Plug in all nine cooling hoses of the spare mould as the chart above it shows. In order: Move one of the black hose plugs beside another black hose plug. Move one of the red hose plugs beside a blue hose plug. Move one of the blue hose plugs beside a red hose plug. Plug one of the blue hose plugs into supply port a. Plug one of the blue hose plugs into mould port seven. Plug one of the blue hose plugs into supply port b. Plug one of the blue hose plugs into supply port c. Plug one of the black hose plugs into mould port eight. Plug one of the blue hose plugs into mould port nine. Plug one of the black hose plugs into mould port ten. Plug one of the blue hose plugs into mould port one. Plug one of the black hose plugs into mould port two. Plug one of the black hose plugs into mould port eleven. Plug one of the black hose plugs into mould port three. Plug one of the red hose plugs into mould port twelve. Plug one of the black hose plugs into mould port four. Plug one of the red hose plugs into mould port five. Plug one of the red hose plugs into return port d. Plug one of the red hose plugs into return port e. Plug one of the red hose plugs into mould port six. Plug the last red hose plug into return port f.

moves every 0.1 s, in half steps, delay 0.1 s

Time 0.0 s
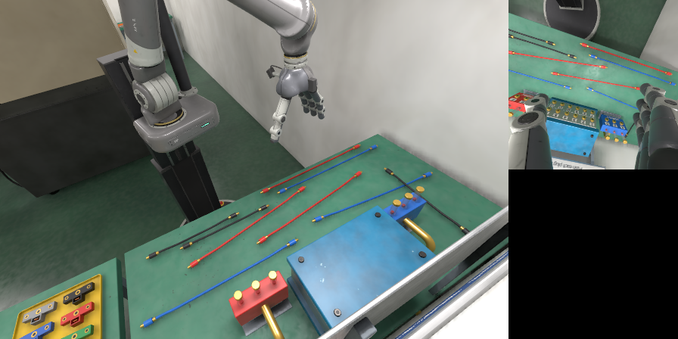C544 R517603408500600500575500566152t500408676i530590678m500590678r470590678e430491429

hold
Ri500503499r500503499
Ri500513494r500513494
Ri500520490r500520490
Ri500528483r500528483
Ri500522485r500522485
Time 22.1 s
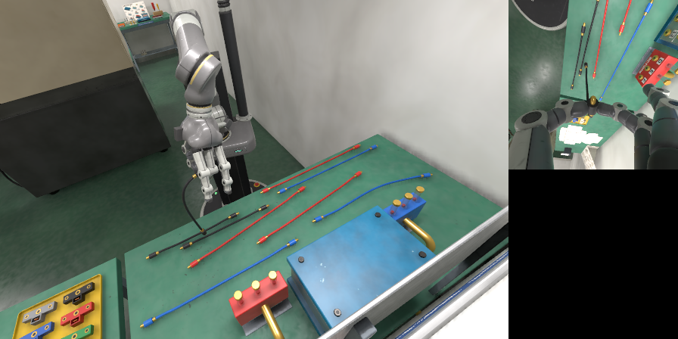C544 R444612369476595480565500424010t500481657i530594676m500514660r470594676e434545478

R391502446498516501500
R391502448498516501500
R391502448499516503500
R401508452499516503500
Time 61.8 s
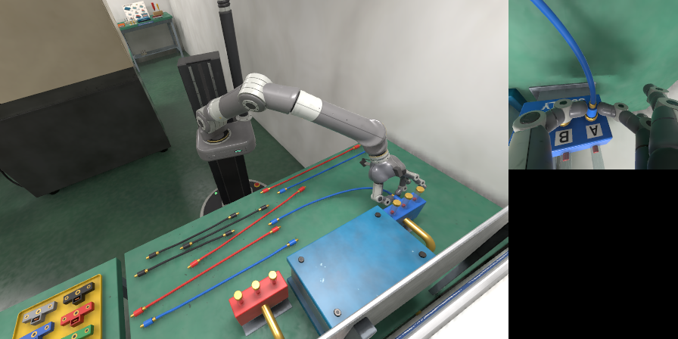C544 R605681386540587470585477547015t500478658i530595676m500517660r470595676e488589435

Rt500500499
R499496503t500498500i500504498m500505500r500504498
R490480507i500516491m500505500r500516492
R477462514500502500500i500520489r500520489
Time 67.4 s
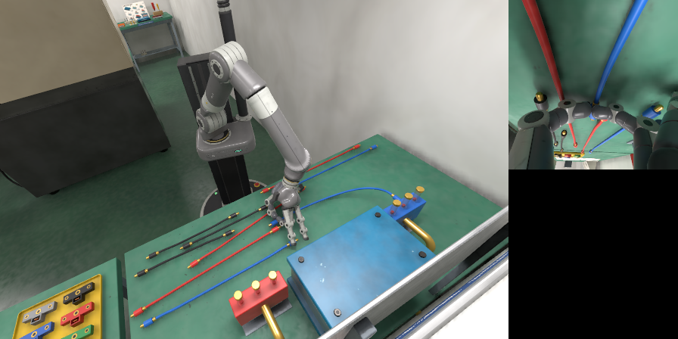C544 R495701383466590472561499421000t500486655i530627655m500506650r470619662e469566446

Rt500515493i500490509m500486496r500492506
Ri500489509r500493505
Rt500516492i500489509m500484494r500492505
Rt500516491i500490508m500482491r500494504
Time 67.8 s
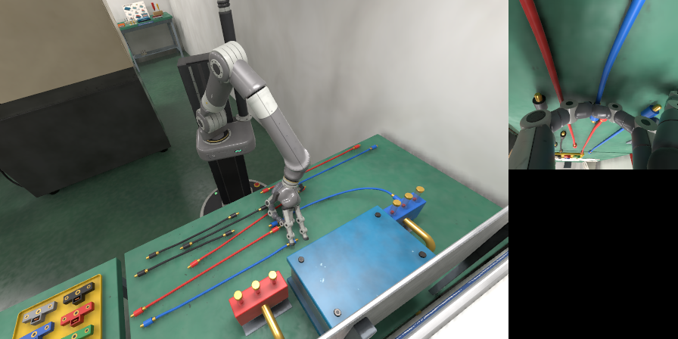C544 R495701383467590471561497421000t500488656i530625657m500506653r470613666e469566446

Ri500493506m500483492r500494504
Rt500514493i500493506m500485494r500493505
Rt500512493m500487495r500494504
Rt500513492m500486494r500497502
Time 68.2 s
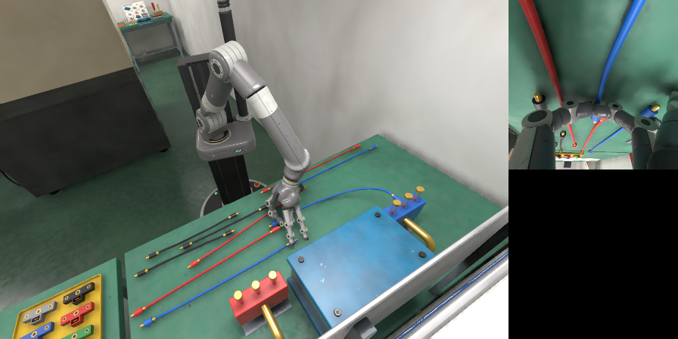C544 R495701383466590471561497421000t500489656i530625657m500507654r470612667e469566446

Rm500485493r500499501
Rt500514492m500484493r500497502
Ri500495504r500498502
Rt500508495m500491497r500502499
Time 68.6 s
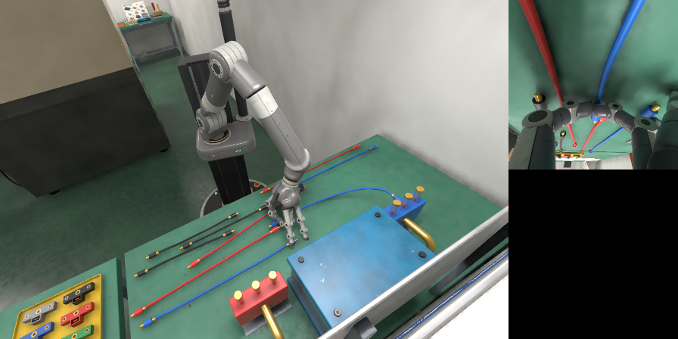C544 R495701383466590471561498421000t500489657i530625657m500507654r470613667e469566446

Rt500497499i500497502m500503503r500506495
Rt500489502i500499501m500512506r500506495
Rt500488502m500515507r500511491
Rt500491501i500498502m500517508r500508493
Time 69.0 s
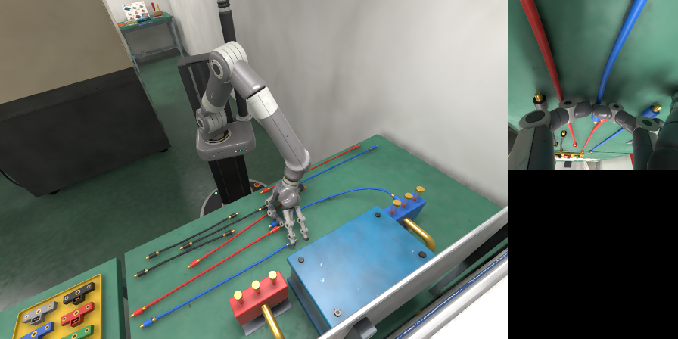C544 R495701383466590472561499421002t500484658i530627655m500508653r470618663e469566446

Rt500496500i500497503m500517510
Ri500496504m500517510
R496516499t500497499i500495504m500519510
R496502499i500495505m500520511
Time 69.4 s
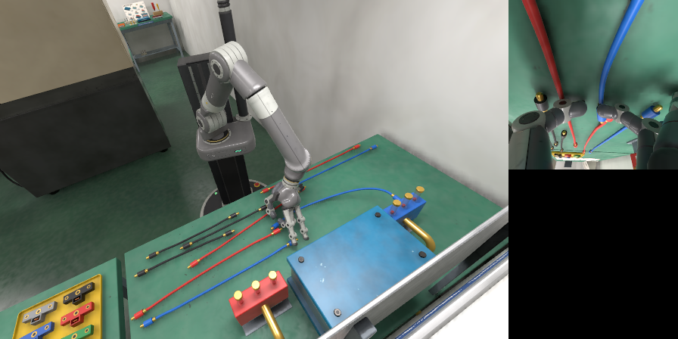C544 R495701383465590472561499421017t500478658i530627655m500518656r470625657e469566446

R496486499t500497500m500516508
R496468501i500494506m500505503
R499454503i500497503m500493497
R501460502m500489495
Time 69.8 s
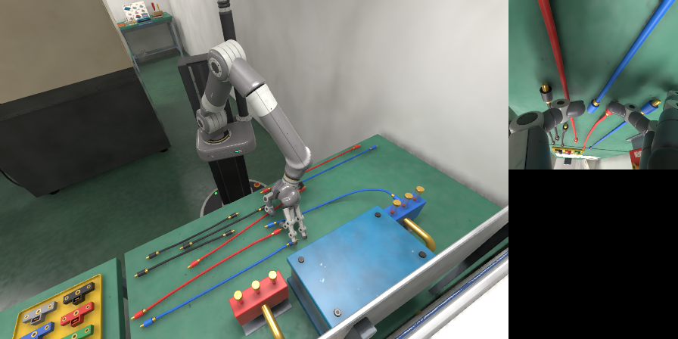C544 R494697383464589474561502421037t500475657i530623658m500535665r470625657e467565447

R499476503i500502498
R499486503i500502498
R499492503i500502498
R500498500i500503497m500499500
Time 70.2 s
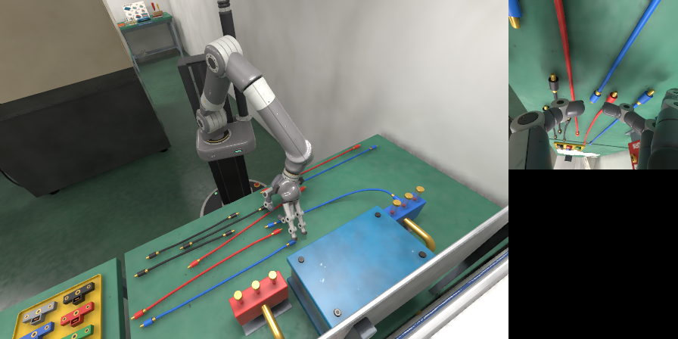C544 R494690384463589475561503421027t500474658i530622659m500524660r470625657e465562450

hold
hold
Ri500504496
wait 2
R492504494500512500500
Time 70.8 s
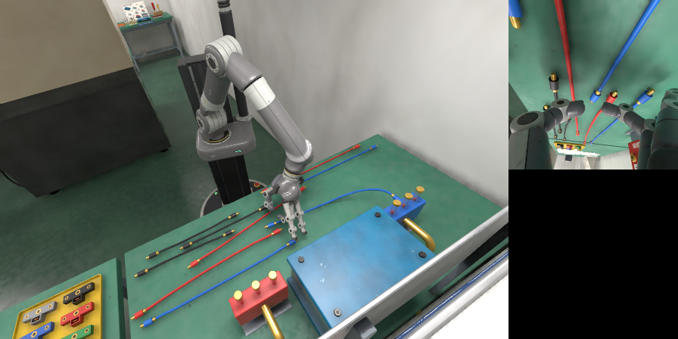C544 R494690384463589475561503421026t500475658i530622659m500524660r470625657e465562450

R484510488500524500500
R481514485500528500500
R483516485500528500500
R486524488500522500500
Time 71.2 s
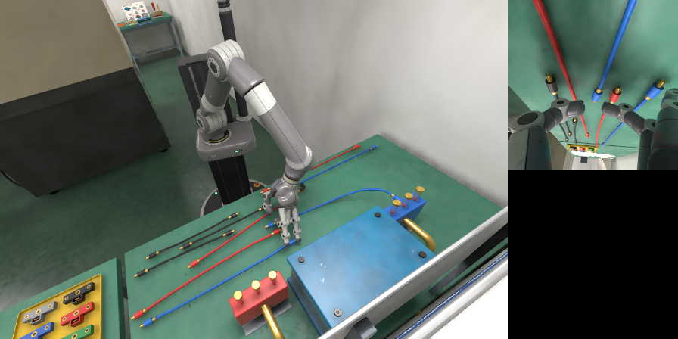C544 R491693381459589482547503412026t500475658i530622659m500524660r470625657e467565447

R489530493500516500500e504520473
R491528505i500502498
R490522516i500502498
R491514524i500502498
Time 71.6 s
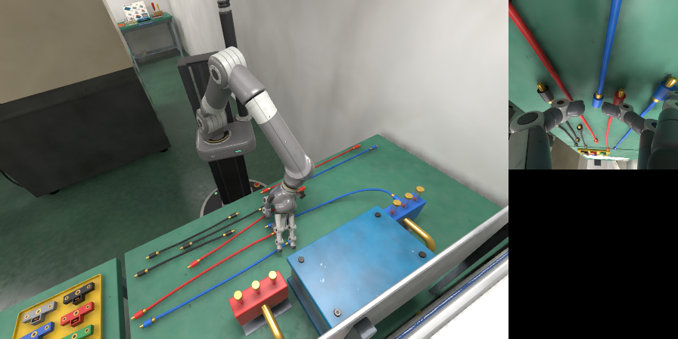C544 R488698381457589486537503407026t500475658i530624658m500524660r470625657e468568442

R489506526i500505496
R492504521i500504496
hold
R501500502i500497502
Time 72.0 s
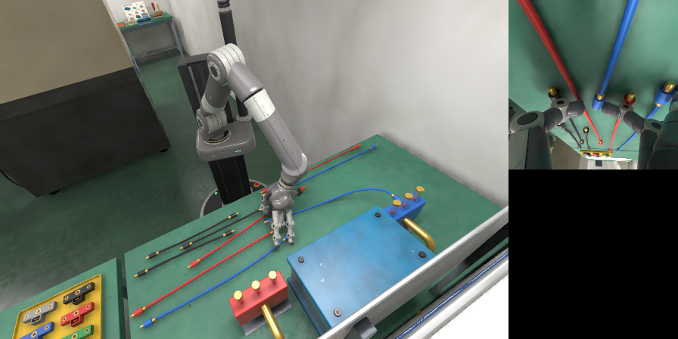C544 R487699385458589485538502407026t500475658i530628654m500524660r470625657e467567444

Ri500496503
hold
Ri500497502
Ri500497503
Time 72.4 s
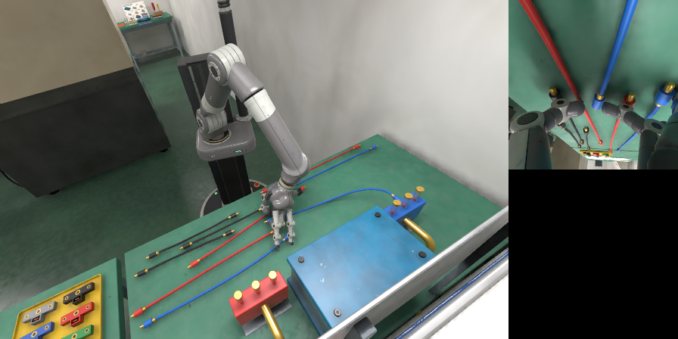C544 R487699385457589485538503407026t500475658i530626655m500524660r470625657e467567444

R505502503501504502500i500497503
R514502504503508501500i500494505
R513502502503508501500i500496504
R505502503503506501500i500496504
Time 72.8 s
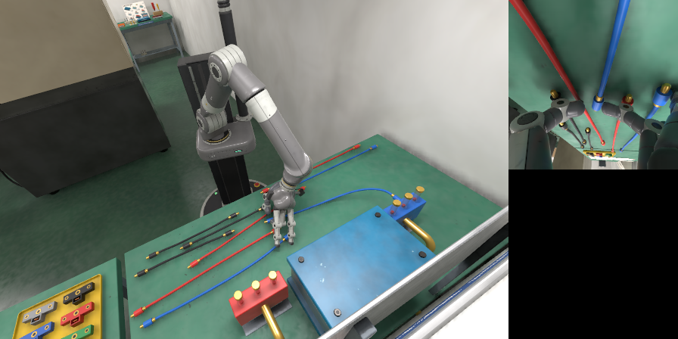C544 R488699386457589487535503406026t500475658i530625656m500524660r470625657e468567443

R499504503503504501500
Ri500497503
Ri500498502
Rt500501500i500498502m500498500
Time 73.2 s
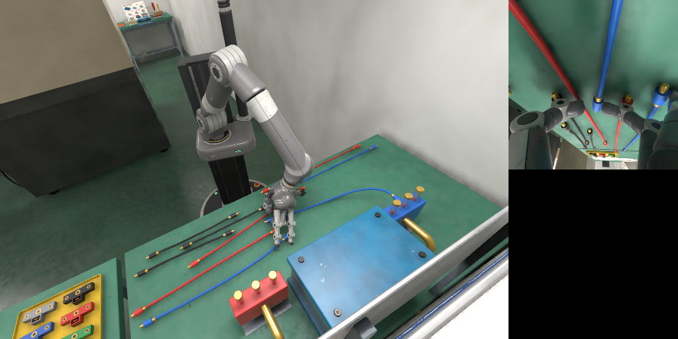C544 R489699386457589488532502405026t500475658i530625657m500524660r470625657e468568443

Rt500502499i500499501m500496498r500499501
Rt500508496i500494505m500486493r500494505
Rt500515492i500493506m500477487r500493506
Rt500517491i500493506m500476486r500492506
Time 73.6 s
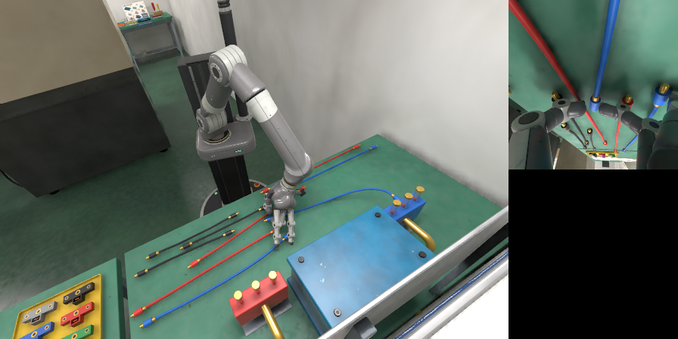C544 R489699386457589488532502405019t500477657i530625657m500519658r470623658e468568443

Rt500497503i500499501m500509506r500500501
Rt500495504i500501499m500512509r500506495
R498512501t500495504m500512508
R498524501t500500502m500506506r500505496
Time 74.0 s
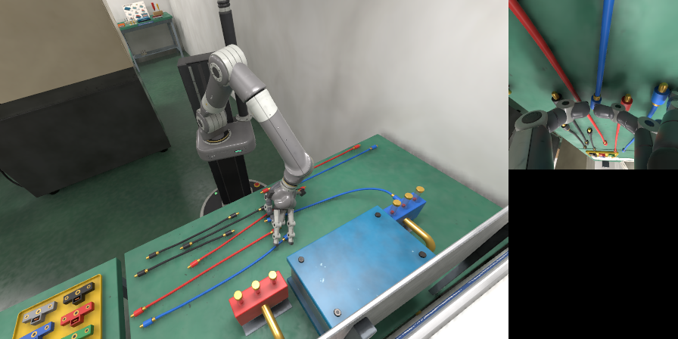C544 R489699386457589488532502405006t500482656i530624657m500511654r470621660e468568443

R498528501t500505502m500502507
Rt500506501m500503508
Rt500506500m500504509
Rt500501499m500505509
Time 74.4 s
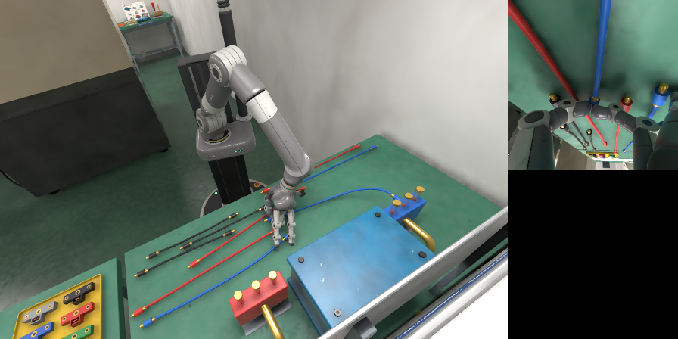C544 R489700386458590487531501405000t500484659i530626655m500507651r470625657e468568443

Rt500500499
hold
Rm500505509
hold
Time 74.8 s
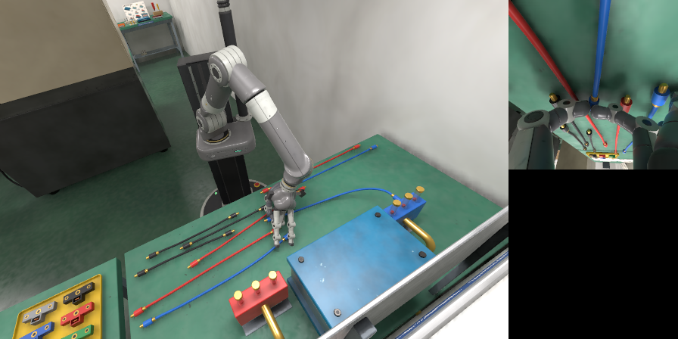C544 R489700386458590488531501405000t500483658i530626655m500506651r470625657e468568443

hold
Rt500506497i500497503m500504507r500499501
Rt500513493i500493506m500495502r500496504
Rt500519488m500487497r500492507
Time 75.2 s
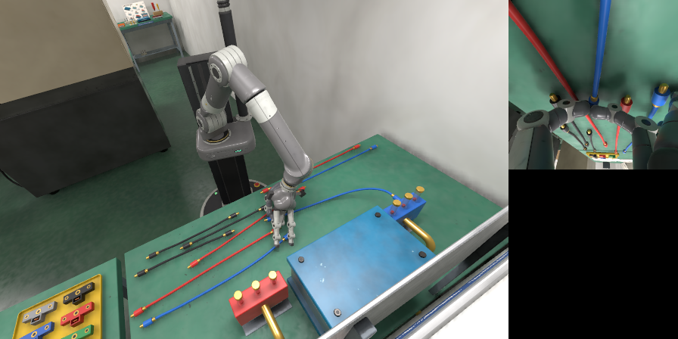C544 R489700386458590488531501405000t500483659i530626655m500505650r470625657e468568443

Rt500519487m500486496r500491507
Rt500520487m500486496r500492507
Rr500492506
Rr500492505
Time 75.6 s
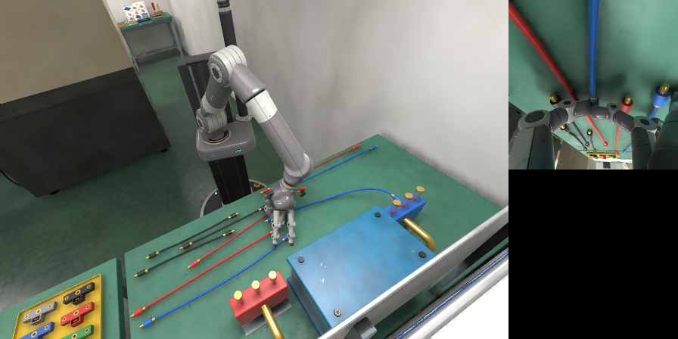C544 R489700386458590487531501405000t500484659i530626655m500504649r470614666e468568443

Ri500495504m500485496r500492505
Rt500517489m500489499r500498501
Rt500506495i500497503m500501505r500509494
Rt500496500i500499502m500513510r500515489
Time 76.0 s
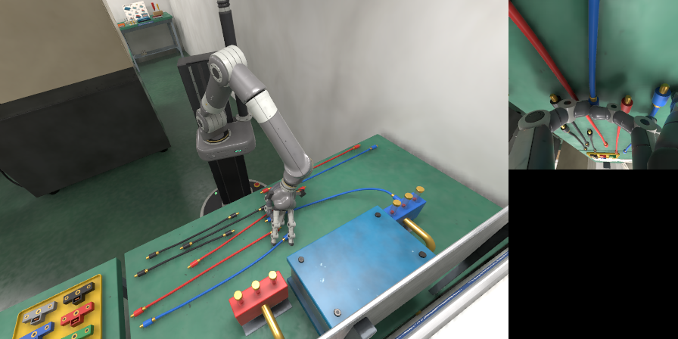C544 R489700386458590488531501405000t500484659i530626655m500504650r470608670e468568443

Rt500493500m500517510r500513490
Ri500497502m500520512r500510492
Rt500496499i500500499m500521513
Ri500500501m500520514
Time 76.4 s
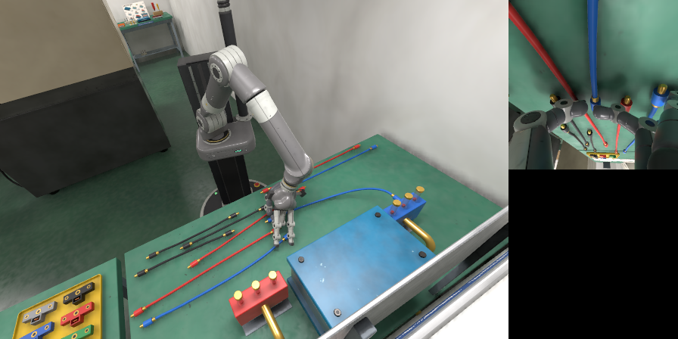C544 R489700386458590487531501405009t500479659i530625656m500511651r470623658e468568443

Rm500521515
R494510502t500496500i500499500m500525515
R494492502i500500499m500527516
R495474497503496503500i500499501m500526515
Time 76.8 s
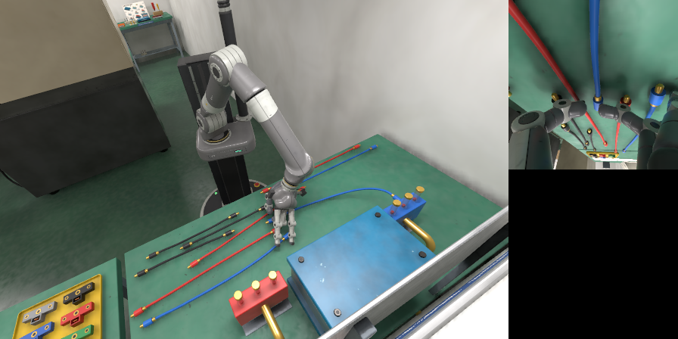C544 R490698386457590488531502405025t500477657i530624657m500525659r470625657e468568443

R503454495501490502500m500499500
R508458498501488502500i500500501m500487494
R509478495501488502500m500484493
R506492494501492502500
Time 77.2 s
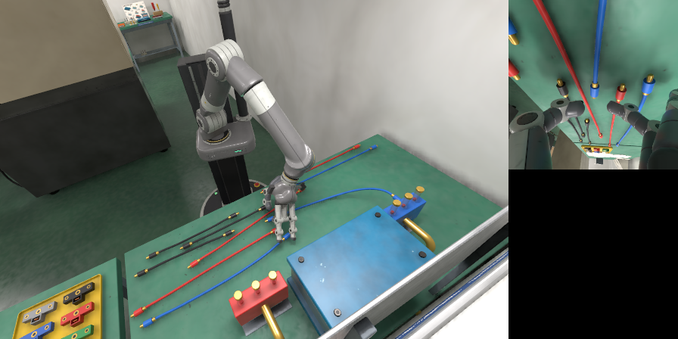C544 R490691385457589486538503407033t500474657i530625656m500530663r470625657e466565447

R501496497500496500500
R500500500500498500500i500501499m500498499
hold
hold
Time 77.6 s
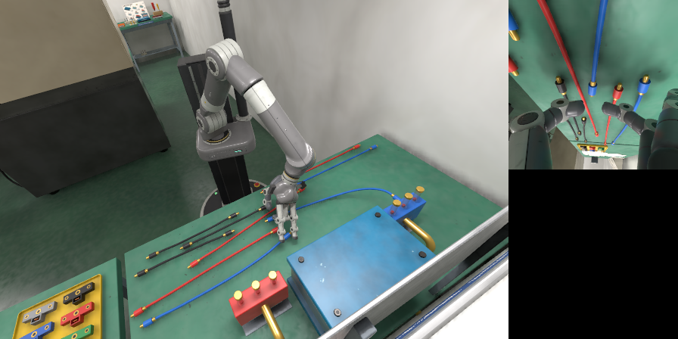C544 R490690385458589484541503409027t500474658i530623658m500524661r470625657e466564447

R500500500
hold
hold
R502522506
R501542510500498500500
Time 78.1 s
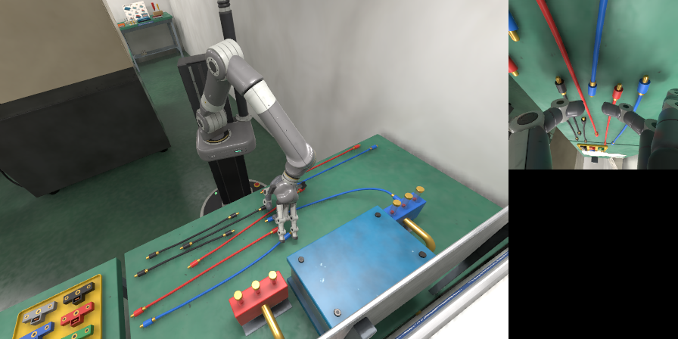C544 R491691385457589484541503409026t500474658i530623658m500524660r470625657e466564447

R499544504
R495532497
R494518495
Ri500504496
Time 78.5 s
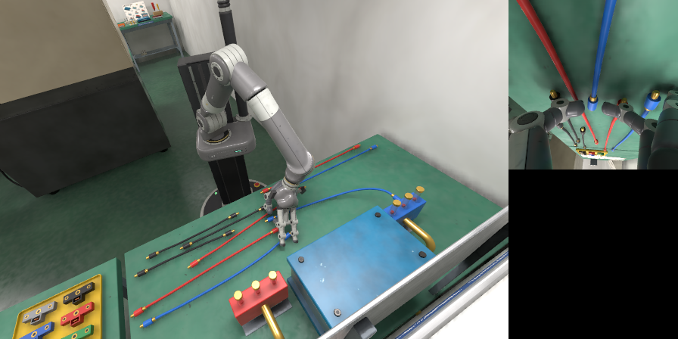C544 R490699385458589484542503409026t500474658i530625657m500524660r470625657e469567444

Ri500502498
Rt500503500i500500499m500496500
Rt500502499i500499501m500496498r500499500
Rt500508496i500496503m500487494r500497503
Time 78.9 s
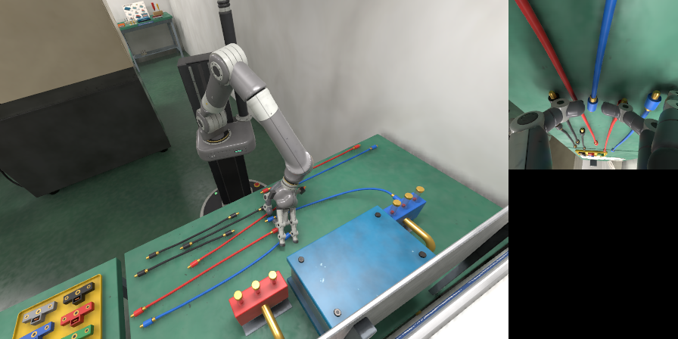C544 R490699385458589483542502409024t500475658i530625657m500522660r470625657e469567444

Rt500514493i500493506m500478488r500493506
Rt500516492i500490509m500477487r500492506
Rt500497503i500498501m500509506r500502498
Ri500499500m500515509r500509492
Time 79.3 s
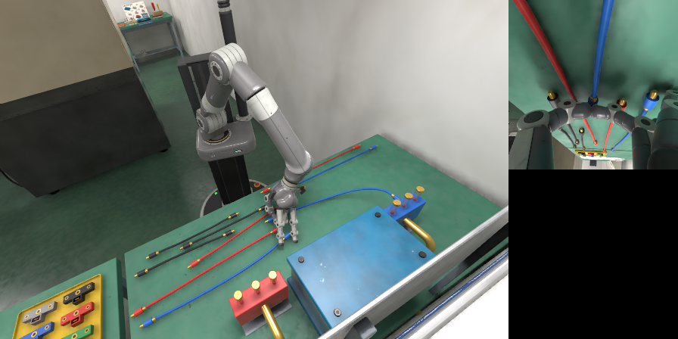C544 R491699385459589482542501409000t500486653i530622659m500505652r470615665e468567445

Ri500501498
Ri500502498m500509505r500505496
Ri500502498m500505503r500503497
R498504501t500501500i500503498m500499500
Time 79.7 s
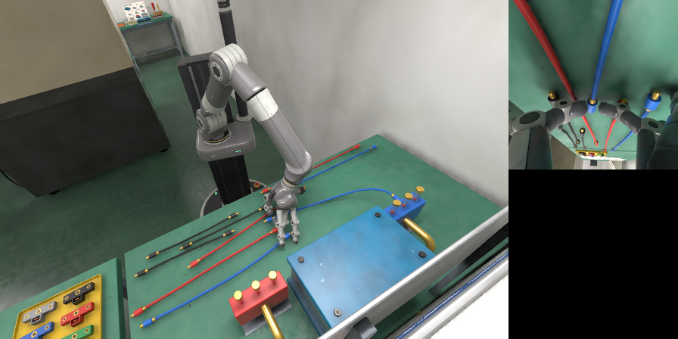C544 R490699385458589483542502409017t500479658i530625656m500519660r470623658e469567444

R500514500m500498500r500501499
R500524500t500502500i500500501
R497520499i500497503m500499500
Rt500504500i500493507m500496500
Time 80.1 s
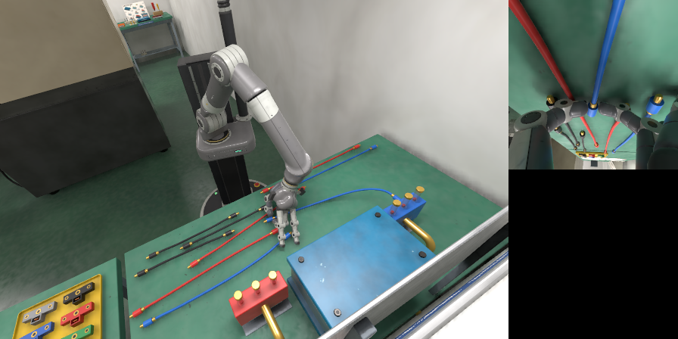C544 R490701385459589482541501409015t500480658i530631650m500518660r470625657e469568444

R499512498m500495500
Rt500499500m500499500
Rt500507497i500492508m500489494r500497503
Rt500514492m500478486r500493506
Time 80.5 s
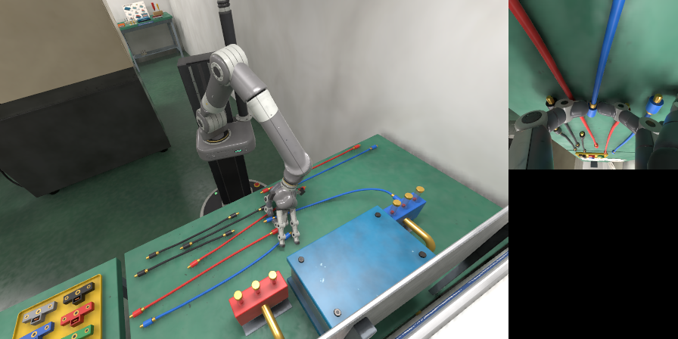C544 R490701385459590482541500409013t500480658i530631651m500516661r470625657e469568444

Rt500519489i500491508m500472481r500493506
Rt500519489i500490509r500492506
Ri500491508r500492506
Ri500493507m500473482r500492506
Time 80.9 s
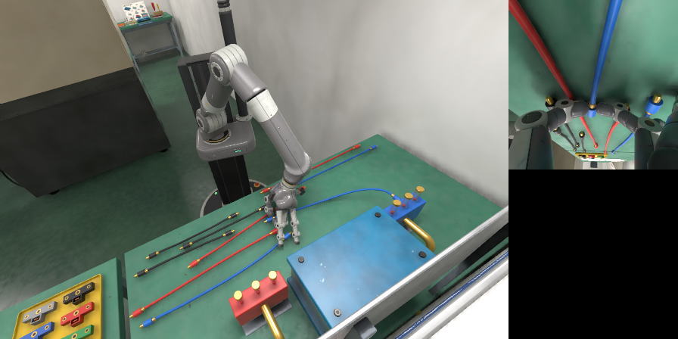C544 R490701385460590482541500409010t500481658i530630651m500514659r470616664e469567444

Rt500520488i500492508r500492505
Ri500492508r500492505
Ri500492507m500472481r500493504
Ri500491509r500492504
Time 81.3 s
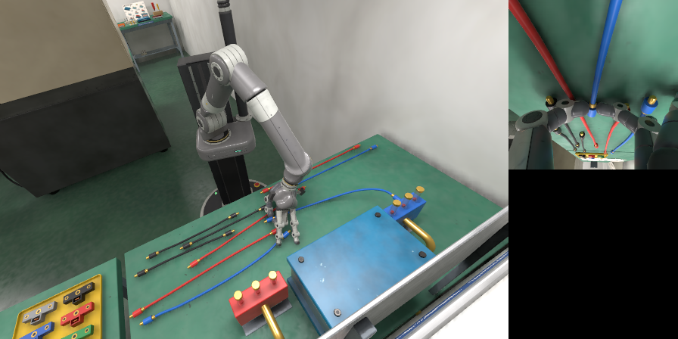C544 R490701385460590482541500409010t500481658i530630652m500515660r470606671e469568444

Ri500492508
Ri500493507r500494503
Ri500491508r500494503
Ri500490509r500494503
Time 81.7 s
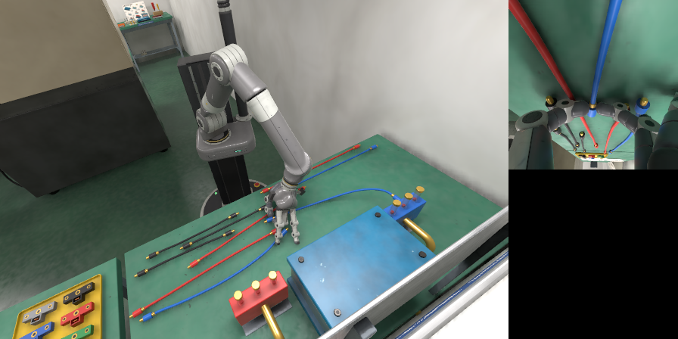C544 R490701385460590481541500409010t500481658i530630652m500515660r470600674e469567444

R500496500508496506500i500489510
R504470501508494506500i500488511
R521460500506482506500i500488511m500471481r500499500
R543466497506468506500i500488509
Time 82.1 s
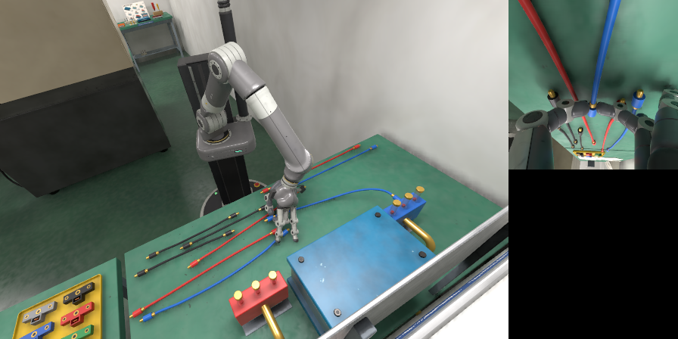C544 R492697385460590481545501411010t500482658i530617664m500515660r470595676e468566446

R559480494504458505500t500518489m500473483
R567490493503450503500t500519488i500494504m500472481
R572492494501446502500m500471480
R571494492500446500500
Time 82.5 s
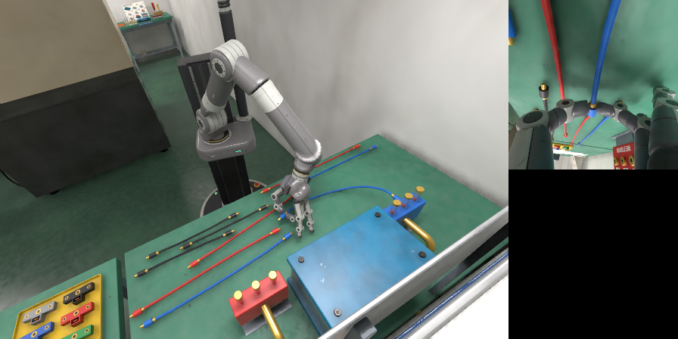C544 R505693384466589470573505432010t500482658i530607671m500515660r470594676e469565448

R572494494500446500500i500498501
R571494492501446502500
R571494492501446502500i500497501
R571494492500446500500i500497502
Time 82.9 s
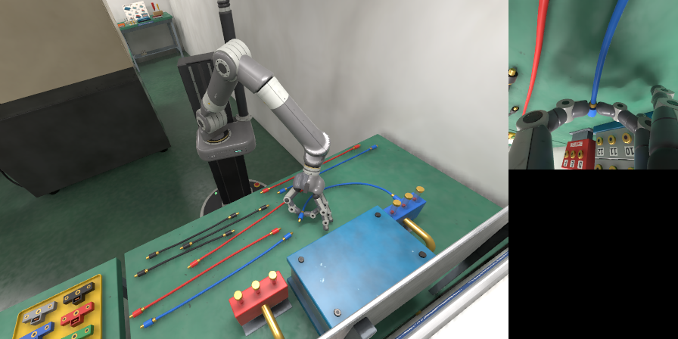C544 R522691382480589459594507468010t500482658i530605672m500515660r470594676e472566449

R571494492500446500500i500496502
R569494493500446500500
R568494491499448498500
R571492492499448498500i500498501
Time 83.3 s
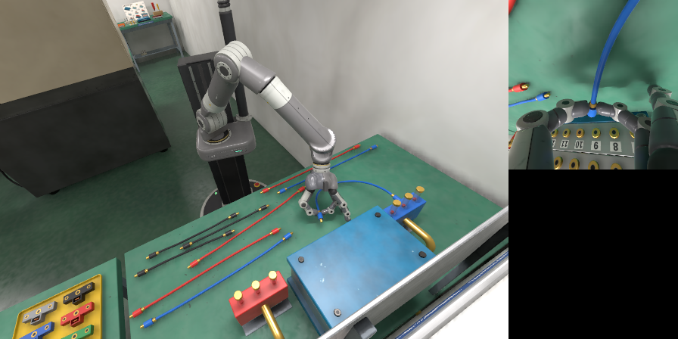C544 R538690380497589454599508509010t500482658i530600674m500515660r470594676e472567448

R568494489500450500500
R564498482498454501500
R550502474499468498500
R536506468499484498500
